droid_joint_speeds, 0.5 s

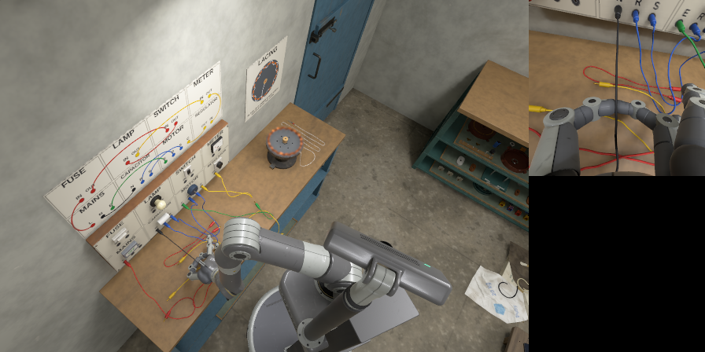R joints -62 54 4 127 58 -63 96, 400 427 898, 70 32 -64, 51 -85 12, 0, tips 0 -13 157, 30 111 168, 0 5 159, -30 110 168. Torso joints 887. Base. Camera -119 443 2381, 47 -26 -85, -38 -92 7

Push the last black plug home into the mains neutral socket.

[0.06, -0.37, 0.05, 0.24, -0.05, 0.12, -0.02, 1.00, 0.000, 0.020, -0.012, 0.000, -0.026, 0.016, 0.000, -0.025, -0.021, 0.000, -0.026, 0.014, 0.000, 0.000, 0.000, 0.000]
